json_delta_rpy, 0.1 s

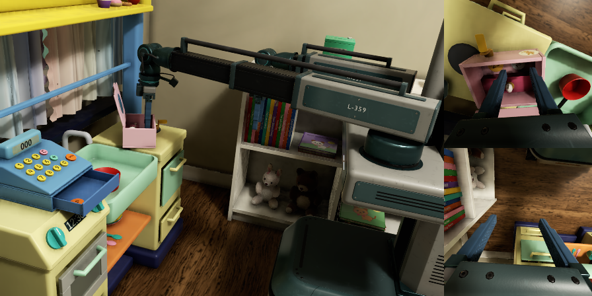R 451 -260 77, 0 0 -100, 0 100 0, 80. L 797 -54 76, 2 1 -100, -45 90 0, 42. Camera 242 1170 590, 21 -89 -40, -96 -27 10

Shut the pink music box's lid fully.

{"left": {"position": {"x": 0.1, "y": -0.8, "z": 1.6}, "rotation": {"roll": 1.4, "pitch": -3.2, "yaw": -0.3}}}
